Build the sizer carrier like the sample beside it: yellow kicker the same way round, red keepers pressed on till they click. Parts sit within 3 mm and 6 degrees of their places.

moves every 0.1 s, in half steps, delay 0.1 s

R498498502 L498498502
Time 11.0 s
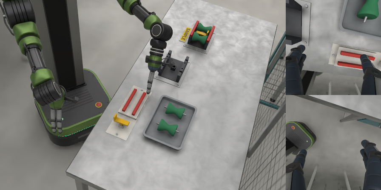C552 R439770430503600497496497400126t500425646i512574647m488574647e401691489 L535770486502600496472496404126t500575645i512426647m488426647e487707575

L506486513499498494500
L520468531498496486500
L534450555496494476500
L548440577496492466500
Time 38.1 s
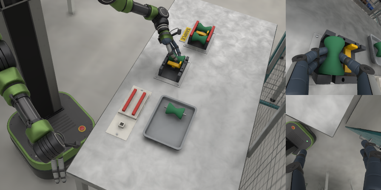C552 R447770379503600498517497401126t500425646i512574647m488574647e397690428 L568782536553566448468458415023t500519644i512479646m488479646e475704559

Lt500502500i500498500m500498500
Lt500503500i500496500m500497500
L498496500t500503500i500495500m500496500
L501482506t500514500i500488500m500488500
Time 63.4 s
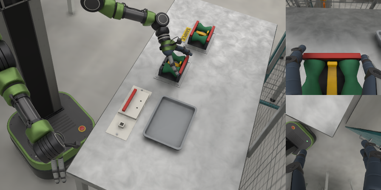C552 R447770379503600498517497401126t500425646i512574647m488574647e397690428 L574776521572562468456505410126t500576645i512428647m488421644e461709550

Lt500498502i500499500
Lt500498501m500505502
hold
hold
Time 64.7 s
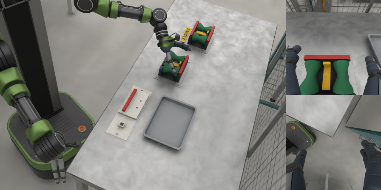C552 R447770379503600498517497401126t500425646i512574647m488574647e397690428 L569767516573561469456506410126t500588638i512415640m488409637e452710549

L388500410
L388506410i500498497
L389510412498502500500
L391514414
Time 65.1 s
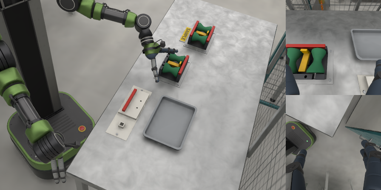C552 R447770379503600498517497401126t500425646i512574647m488574647e397690428 L551766501573561469457507410126t500603627i512398630m488398629e435711550

L391516414i500499499
L391518414498500500500
L391522414
L393524413
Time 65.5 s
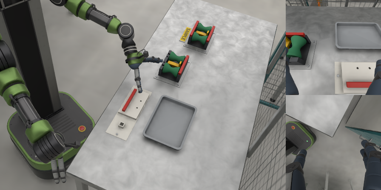C552 R447770379503600498517497401126t500425646i512574647m488574647e397690428 L532769486572562469457506410126t500603627i512400630m488398629e425709557

L396528417
L410532429
L427534444
L455522465
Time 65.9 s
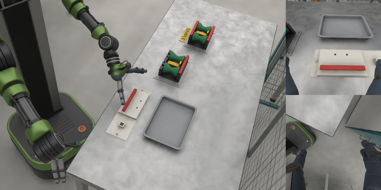C552 R447770379503600498517497401126t500425646i512574647m488574647e397690428 L514774472573562469457506410126t500603627i512399630m488398629e427708566

hold
L493502497
hold
hold
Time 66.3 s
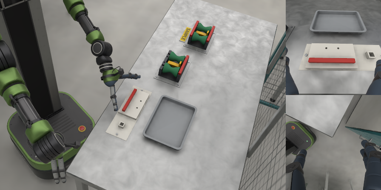C552 R447770379503600498517497401126t500425646i512574647m488574647e397690428 L508777468572561469457505410126t500603627i512399630m488398629e430708567

hold
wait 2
L500500502
hold
hold
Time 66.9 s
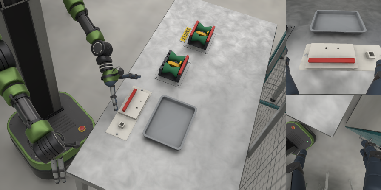C552 R447770379503600498517497401126t500425646i512574647m488574647e397690428 L508777468572562469456505410126t500603627i512399630m488398629e430708567

hold
L498520502
L498540502498502500500
L498552502
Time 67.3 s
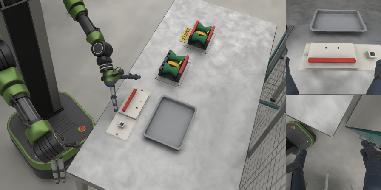C552 R447770379503600498517497401126t500425646i512574647m488574647e397690428 L508779468572562469456505410126t500603627i512399630m488398629e430708566

L500544502
L498528502
L498514502
hold
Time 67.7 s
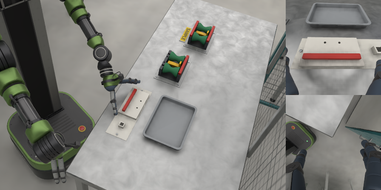C552 R447770379503600498517497401126t500425646i512574647m488574647e397690428 L509786468572561468456505410126t500603627i512399630m488398629e431709563

hold
hold
Lt500486511i500505505m500506505
Lt500481514i500510508m500512509
Lt500481513m500514510
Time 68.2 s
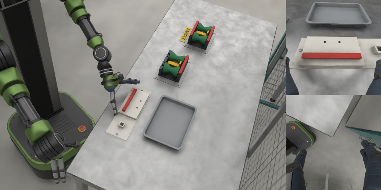C552 R447770379503600498517497401126t500425646i512574647m488574647e397690428 L508787468572561468456505410126t500601629i512399630m488399630e432709563

Lt500483510i500512508m500514509
Lt500488506i500509506m500515508
Lm500513507
Lt500494503m500511505
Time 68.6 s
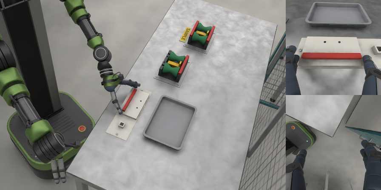C552 R447770379503600498517497401126t500425646i512574647m488574647e397690428 L508787468572561467456505410126t500579644i512412640m488416641e432709563

Lt500493504m500512505
Lt500491504m500513505
Lt500490504
Lt500489504
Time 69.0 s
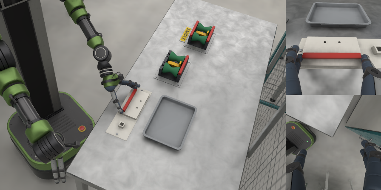C552 R447770379503600498517497401126t500425646i512574647m488574647e397690428 L508786468572561467456504411126t500576646i512415642m488421644e431709563

Lt500490504
hold
L500498502m500513505
L500482502
L503464504
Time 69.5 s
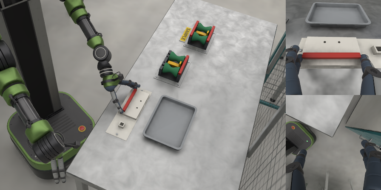C552 R447770379503600498517497401126t500425646i512574647m488574647e397690428 L508786468572562467455504411126t500575646i512415642m488421644e431709563

L506448509
L512442520
L529446548
L548452575
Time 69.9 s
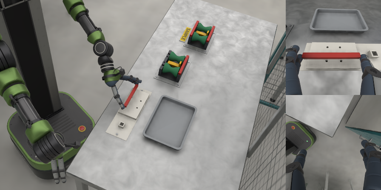C552 R447770379503600498517497401126t500425646i512574647m488574647e397690428 L510778470572562467456505411126t500575646i512415642m488421644e429708566

L564464596
L572470605
L572476609
L575480611
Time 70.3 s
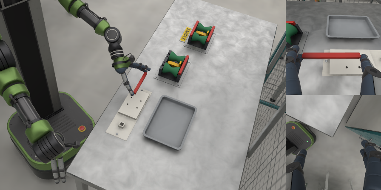C552 R447770379503600498517497401126t500425646i512574647m488574647e397690428 L521772486572562467455504411126t500575646i512415642m488421644e420707564

L575484611502498498500
L575486613
L573492613
L575494613
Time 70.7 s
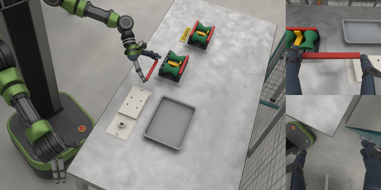C552 R447770379503600498517497401126t500425646i512574647m488574647e397690428 L534769504572561467455505411126t500575646i512415642m488421644e420708554

L575500611
L572504607
L561514593
L548518575
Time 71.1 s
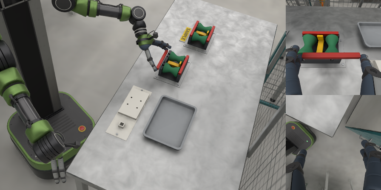C552 R447770379503600498517497401126t500425646i512574647m488574647e397690428 L547769522572561467455505411126t500575646i512415642m488421644e430710548

L527516546
hold
hold
hold
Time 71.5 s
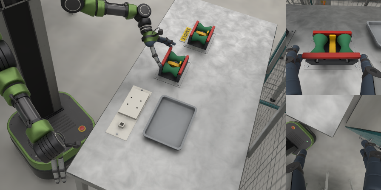C552 R447770379503600498517497401126t500425646i512574647m488574647e397690428 L552772530572561468456505411126t500575646i512415642m488421644e439711548

hold
L500498500
hold
L498504500500502498500
